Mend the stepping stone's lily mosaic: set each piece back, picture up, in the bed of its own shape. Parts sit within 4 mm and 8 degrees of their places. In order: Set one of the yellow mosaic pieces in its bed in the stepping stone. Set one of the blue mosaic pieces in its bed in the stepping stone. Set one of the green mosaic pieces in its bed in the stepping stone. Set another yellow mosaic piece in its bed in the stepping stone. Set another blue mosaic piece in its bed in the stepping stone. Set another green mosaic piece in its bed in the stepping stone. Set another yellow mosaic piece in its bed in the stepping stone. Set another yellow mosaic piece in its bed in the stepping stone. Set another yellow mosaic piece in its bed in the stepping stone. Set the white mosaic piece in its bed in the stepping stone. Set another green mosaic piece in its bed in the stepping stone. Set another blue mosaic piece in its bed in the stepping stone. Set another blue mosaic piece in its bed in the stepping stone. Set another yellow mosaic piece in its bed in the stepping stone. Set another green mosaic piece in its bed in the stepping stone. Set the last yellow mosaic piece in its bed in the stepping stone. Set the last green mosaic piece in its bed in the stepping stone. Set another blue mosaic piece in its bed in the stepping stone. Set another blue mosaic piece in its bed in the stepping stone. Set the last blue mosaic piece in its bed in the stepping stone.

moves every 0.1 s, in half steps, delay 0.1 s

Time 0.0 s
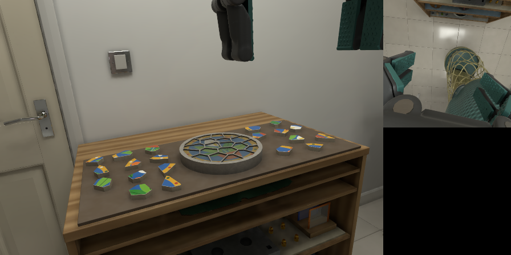C518 R523501313500600500599500517112e621443383

hold
R500502506
R499506518
R500514544
R498522574
R498528598
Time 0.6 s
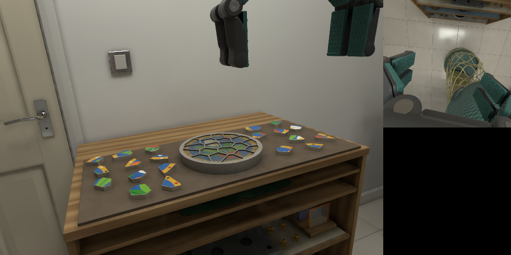C518 R523504322500600500599500517112e624446387

R499534612
R500538616
R498538619
R498536619
R498534619
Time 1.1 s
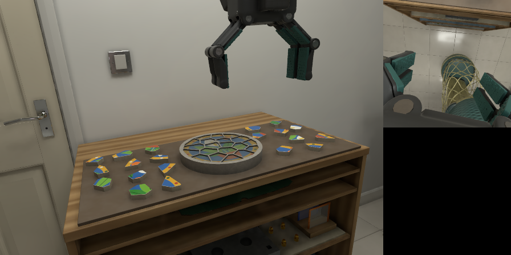C518 R523513350500600499599500517112e633456395

R500536620
R498536619
R498538621
R498536619
R498536619
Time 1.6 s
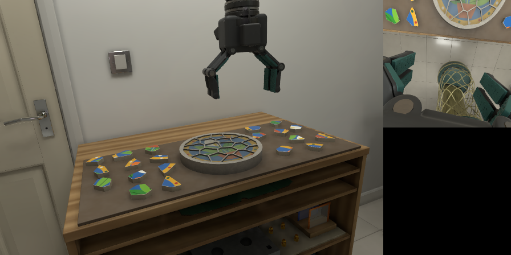C518 R523523383500600499599500517112e641466401

R498534619502500500500
R496536619
R496534619
R497534613
R496530601
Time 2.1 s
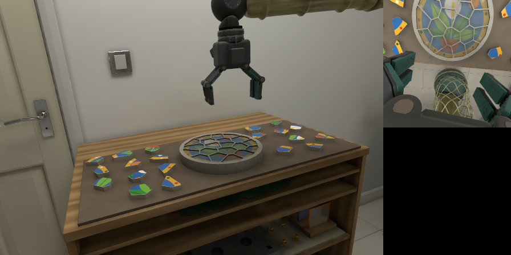C518 R523534418500600499599500517112e642477405

R496524579
R498514548
R498504522
hold
hold
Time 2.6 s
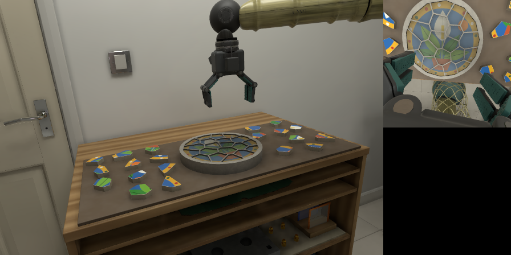C518 R522538431500600499599500517112e640481405

hold
hold
hold
R500498498
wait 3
R504498500500498500500
R512498501500494500500
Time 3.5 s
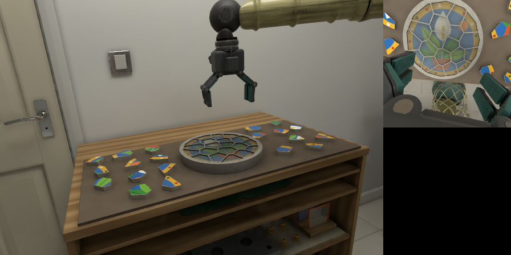C518 R522537430500600500599500517112e640481405

R536500503500486500500
R563500505500478500460
R587504507500468500460
R603510508500460500460e604514515
R611528507498458500460e612528515
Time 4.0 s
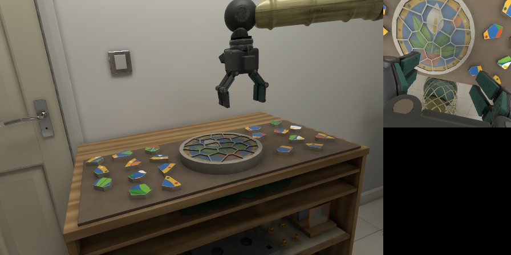C518 R535538431500600501594500533091e653481408

R611546507498458498471
R613564509500456498500
R613574509500456498500
R613576509498458500500
R609574507498460500500e602550492
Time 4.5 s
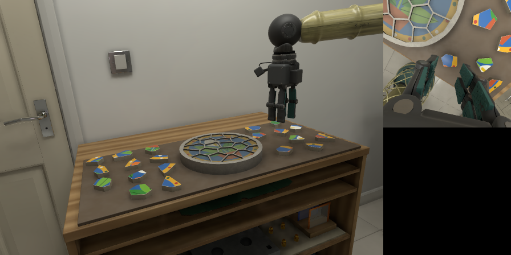C518 R565551433500600501573499568045e683489410

R603572506500462498500
R587560505500466498500
R560542503500476500500
R534524501500486500500
R514510501
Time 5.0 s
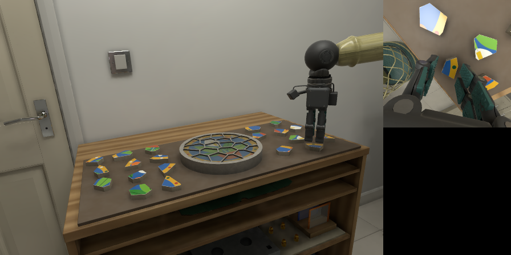C518 R591569435499600501547500588045e708500406

hold
R498498500500500498500
hold
R498500500
R498510502
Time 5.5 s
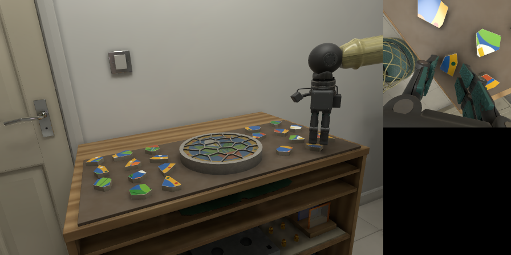C518 R592570435500600500545500589045e707499406

R496520504
R496524504
R498520502
R500512500
R500506498500500500482
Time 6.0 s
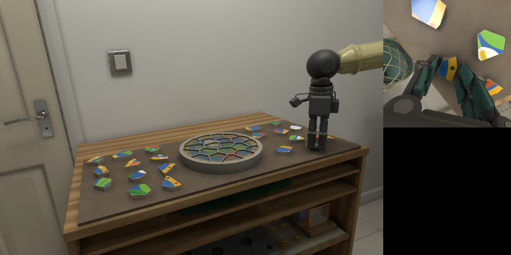C518 R591575436500600500545500589045e706502406

hold
hold
hold
R498498500
R496490498500504500492
R488480497500510500500
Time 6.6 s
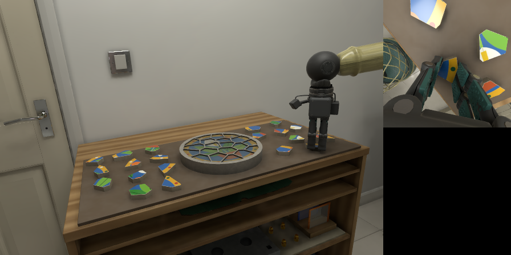C518 R591575436500600500545500589032e706502406

R465470495500528500500e474488506
R441462491500550500500e447486512
R419460487500570500500e425482516
R404460484500582500500
R398468480500588500500
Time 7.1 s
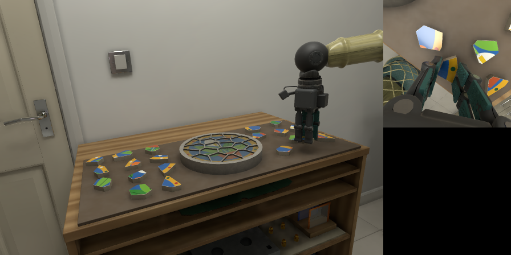C518 R577566434500600500579500561032e691497410

R398474480500592500500
R398486482502592500500
R398496482502590500500
R406506484502582502500e412502499
R419508487502572502500
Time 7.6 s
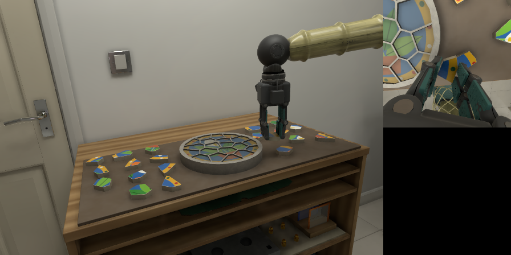C518 R552561429501600500599499489032e669492411

R445508491500552502500
R467504495500530502500
R488502497500514502500
R498500500
hold
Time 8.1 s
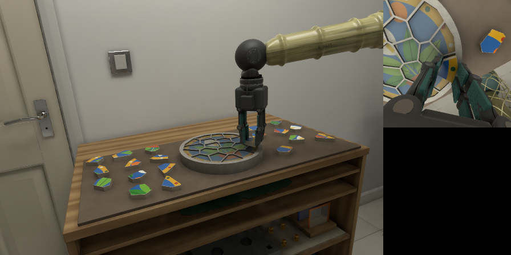C518 R538563427500600500586500449032e656493410

hold
hold
hold
R502500500
hold
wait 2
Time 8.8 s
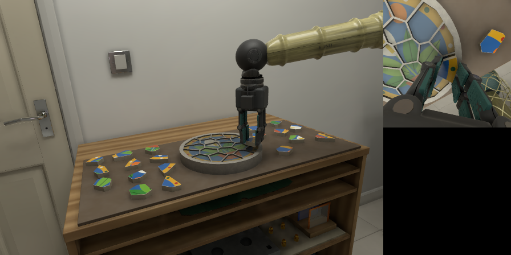C518 R538563427500600500586500450032e657493410

R498508500
R498516500500502500500
R498520500
R500518500
R500512500
R500506500500500500510
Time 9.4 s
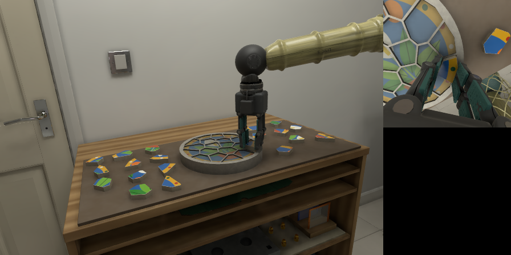C518 R538567427500600500586500449032e656495411

R500502498500500500507
hold
hold
R500498502
R502488504
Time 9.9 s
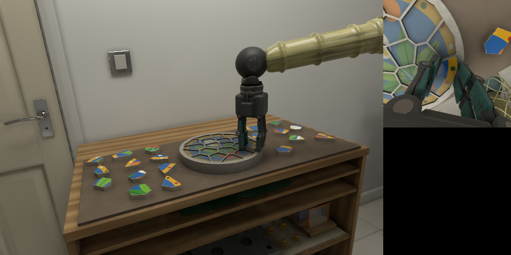C518 R538568427500600500586500449039e656495411

R509478509
R525476530500498500500
R542484553500494500524
R558492573500492500500
R569498583500492500500
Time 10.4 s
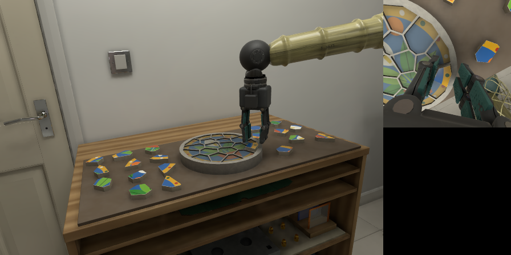C518 R543564434500600500587500450039e661493411

R574500588500490500500
R574500590500490500500
R574502592502490500500e538514503
R572506590502490498500e538516499
R567520583500492498500
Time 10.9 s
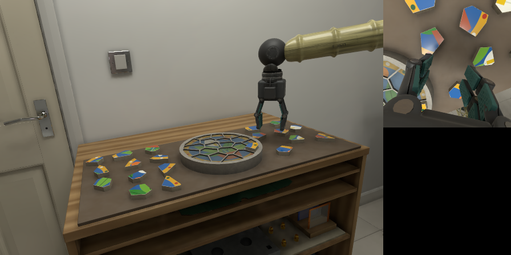C518 R565564460500600500591500460063e675497411

R558530571500492500500
R540530551502494500500
R524524528
R509512511
hold
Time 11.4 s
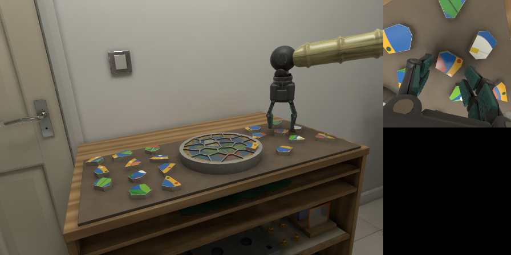C518 R577571474500600499593500464063e678501411

hold
hold
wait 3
R498500498
hold
hold
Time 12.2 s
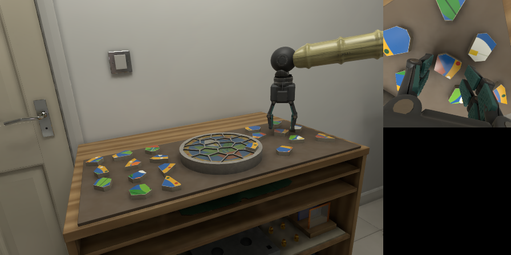C518 R577571474500600500593500464063e678501411

hold
R500508500500498500500
R500516500500496500500
R500520500
R500518500
R500512500
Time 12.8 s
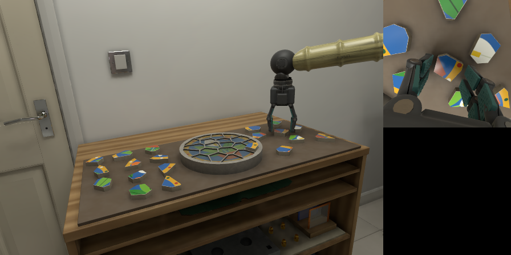C518 R577574474500600500594500466063e678503411

R500506500500500500483
hold
hold
hold
R500498498500500500492
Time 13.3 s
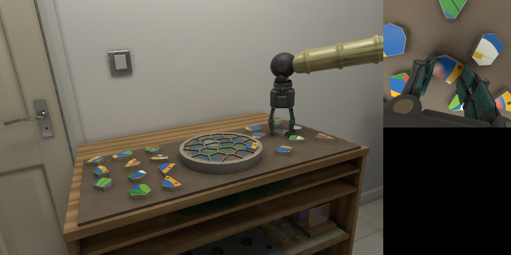C518 R577575474500600500594500466051e678503412

R498490496
R491480489
R473468468500504500500
R455462444500508500500
R437458423500510500500
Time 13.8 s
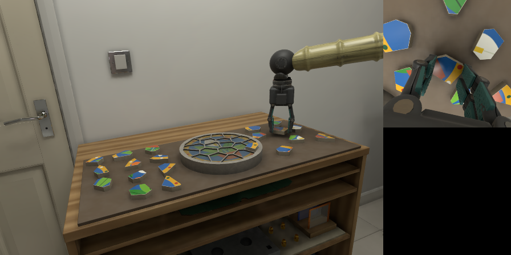C518 R574572471500600500593500465050e677501411

R426460410500510500500
R420466406500512500500
R418474404498512500500e452488500
R420486402498512500500
R422498404500512500500
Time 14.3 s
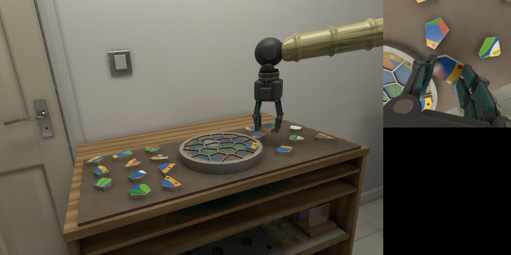C518 R555562448500600500589500455050e668494411

R422500404500512500500
R426500410498512500500
R435504421498510500500
R449508438500508500500
R471508466
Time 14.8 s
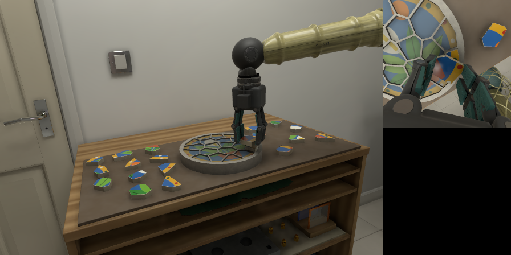C518 R533563422501600500583499445050e650492409

R489506485
hold
hold
hold
hold
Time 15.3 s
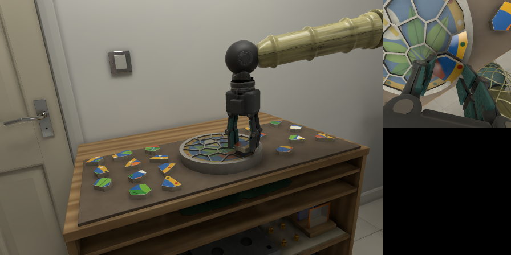C518 R530564419500600500583500444050e649492409

hold
hold
R502500500
hold
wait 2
R498508500
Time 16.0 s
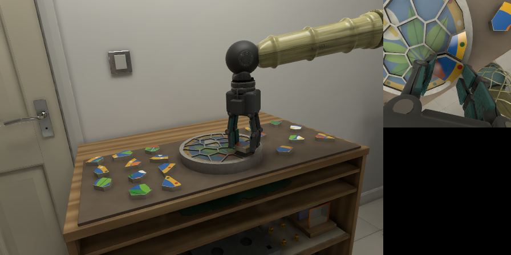C518 R531564419500600500583500444050e649492409

R498516500
R498518500
R500516500500500502500
R500512500
R500506500500500500510
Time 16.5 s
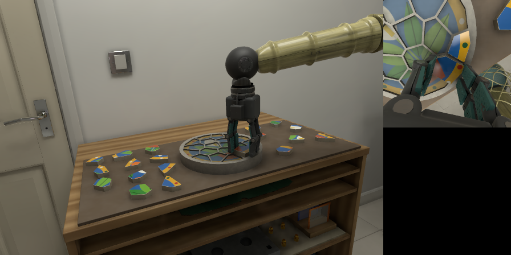C518 R530568419500600500583500444050e649494410

R500502500500500500506
hold
hold
R500498500
R500492504
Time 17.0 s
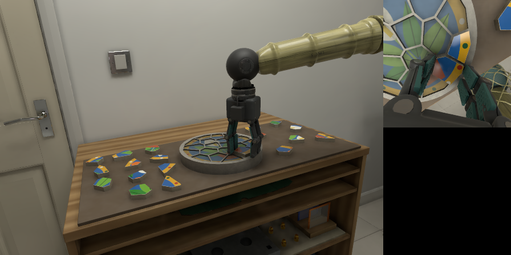C518 R531568419500600500583500444057e649495410

R505486512
R519480533
R535480555500502500496
R547484578
R554494592500502500500e541508505
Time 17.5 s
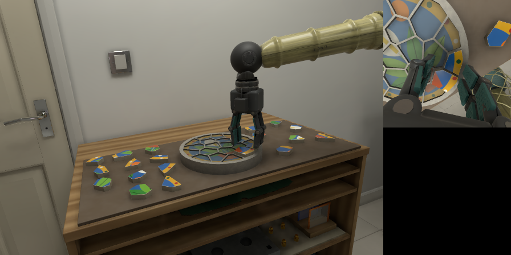C518 R536564428500600500582500443053e653493410

R558498600e539512505
R558500600500504500500e536510503
R559498602e526508504
R558500600e524508502
R558500600502502498500e514510503
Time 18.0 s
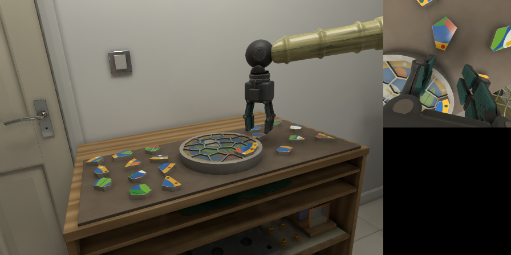C518 R552564455499600499581500442053e662496411

R558502600502504498500e510508501
R556500600502504500500e504508502
R559502602
R558510600502502500500
R556518598502504500500
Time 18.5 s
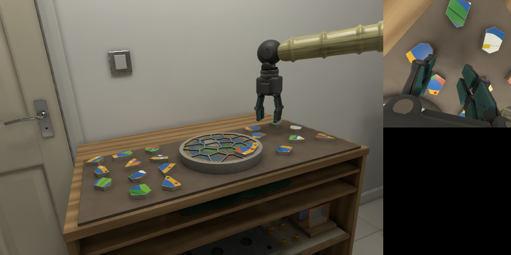C518 R568564482500600499580500440053e665498411

R552524592
R545524581502502500500
R531518556
R517510531
R505502512
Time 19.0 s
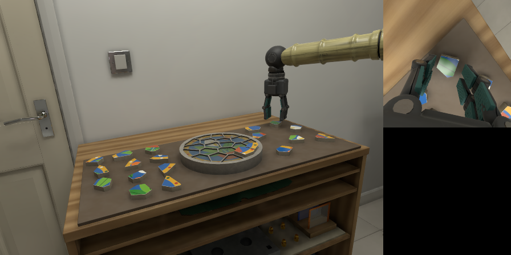C518 R581570503499600499578500438053e658505411

hold
hold
hold
hold
R496498500
hold
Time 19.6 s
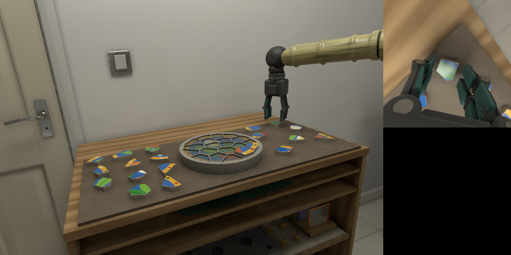C518 R580570503500600500579500438053e658505411

hold
hold
R502510498
R502520498
R500524500
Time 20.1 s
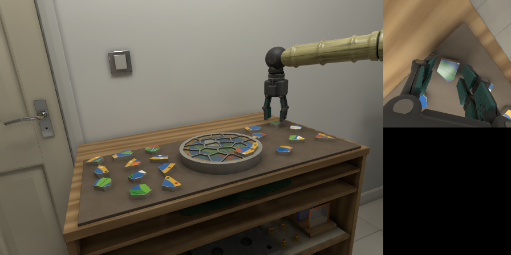C518 R580571503500600500579500438053e657505411

R500518500
R500512498
R500506498500500500482
hold
R500500500
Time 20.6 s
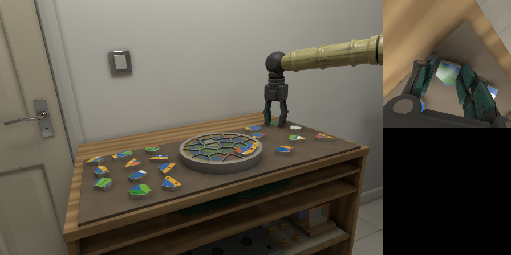C518 R580575503500600500579500438041e658507411

hold
R500498500
R498490496500496500492
R491480489500490500500
R473468470500470500500
R454462450500450500500
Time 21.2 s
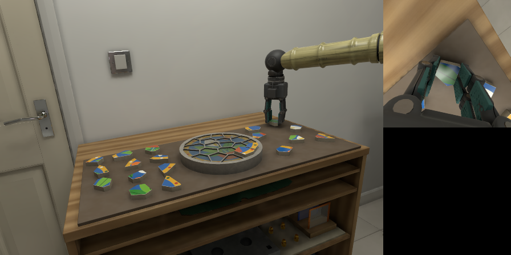C518 R579572502500600500582500443039e658506412

R436460431500430498500
R423460418500416500500
R418466412498412500500
R418472412498410500500
R418484412498408500500
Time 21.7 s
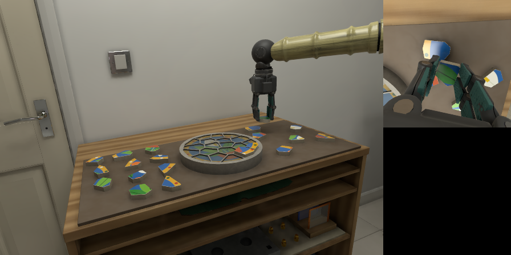C518 R560563481500600500599500512039e658500411

R420496412498410500500
R420500412498410500500
R418500410500410500500
R423500416500414500500e457518495
R449500444498442500500e474524496
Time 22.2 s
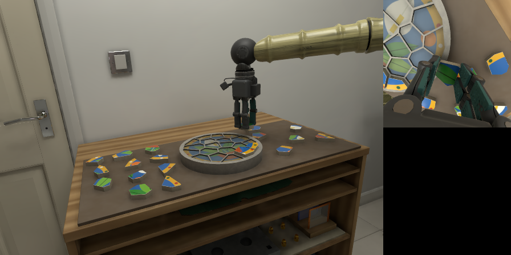C518 R536561456500600500550499587039e647499410

R480502480e488516499
hold
hold
R500500498
R500498498502500500500
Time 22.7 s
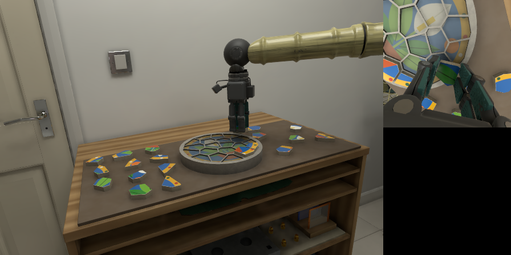C518 R534562453500600500541500591039e645501410

R504498500 B501500501
R506498500 B502500502
R506500498 B503500504
R507500493 B504500506
R511500491500502500500 B505500507
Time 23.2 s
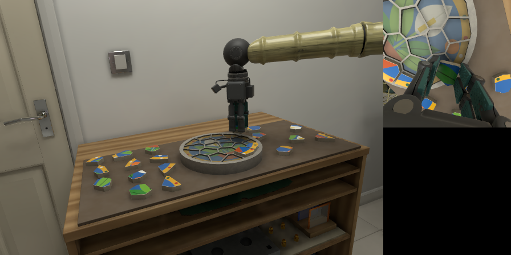C518 R533561453500600500540500591039e646501411

R517500493 B507500509
R524500494498504500500 B508500510
R525500492 B509500512
R529500490500504500500 B510500513
R533498489500504500500 B511500514
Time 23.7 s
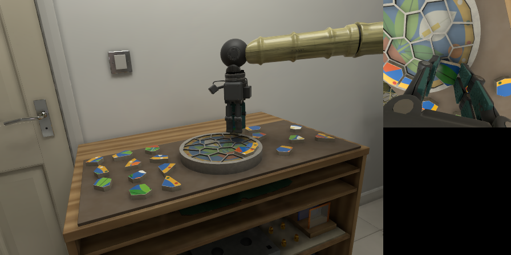C518 R530562451500600500539500592039e646501417

R539500491500504500500 B512500516
R544500492498506498500 B513500517
R545500490498506498500 B514500518
R547498490500506500500 B514500518
R551498490500506500500 B515500520
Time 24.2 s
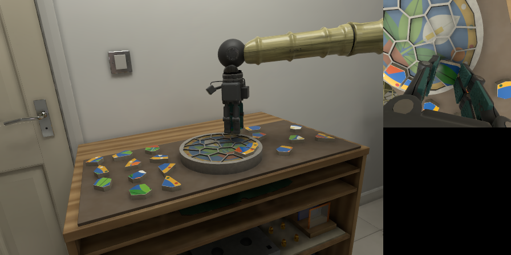C518 R529562450500600500538500592039e646500427

R555498489500508500500 B516500521
R555500491498508500500 B516500521
R557500491498508498500 B516500521
R561498491500508498500 B517500522
R561498491500508500500e560500503 B517500523
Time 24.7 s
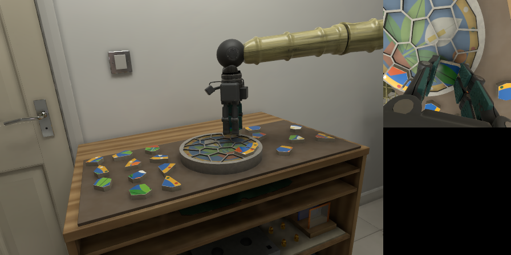C518 R528562449500600500538500593039e647499439

R562500493498508500500e560504503 B517500523
R563500491498508498500e562504503 B517500522
R566496493500508500500e566498503 B517500522
R564502493500508500500e560498501 B517500522
R564500493500508498500e562502501 B517500522
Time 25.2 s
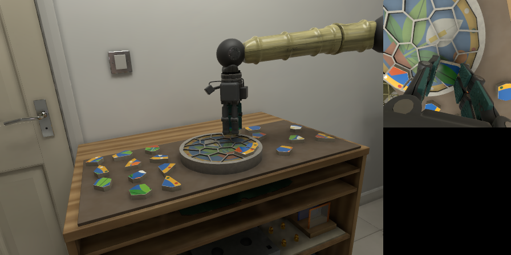C518 R527561449499600500537500593039e647499451

R562498495498508498500e562504501 B516500521
R562498495498508500500 B515500520
R560500493500508500500 B515500519
R558500493500508498500 B515500519
R554500496500508498500 B514500518
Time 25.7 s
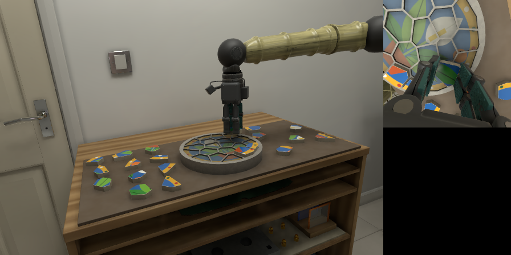C518 R528561449500600500537500593039e647498464

R552500498500508498500 B513500517
R550498496500506500500 B512500515
R548498496500506500500 B511500514
R544498498500506500500 B510500513
R540498499498506498500 B509500512
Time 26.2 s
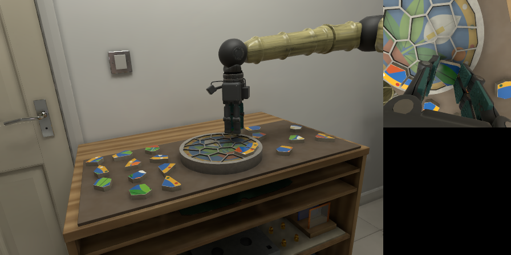C518 R529562450499600500538500593039e647498472

R536498499498506498500e534506497 B508500510
R530500500500504500500e530510498 B507500508
R528500502500504500500 B505500507
R524498500500504500500 B504500505
R518498501 B503500503
